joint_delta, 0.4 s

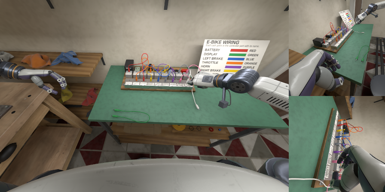R joints 64 86 -72 124 72 -33 -30, 509 -321 126, 53 -19 -82, 43 90 7, 13, tips 17 27 107, 18 66 108, 7 44 74, -10 40 66, -21 39 59. L joints 76 79 -76 78 142 -84 -45, 466 406 180, -33 -44 -83, -63 76 -15, 24, tips 15 -28 124, 21 -66 125, 4 -66 125, -12 -67 122, -27 -69 109. Torso joints 673. Base. Camera 125 -4 538, 61 -3 -79, -5 -100 0

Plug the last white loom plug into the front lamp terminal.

R519444525394809302375501t500499500i500500500m500500500r500500500l500500500 L500500500500500500500499t500500500i500500499m500501500r500500500l500500500 B500500500
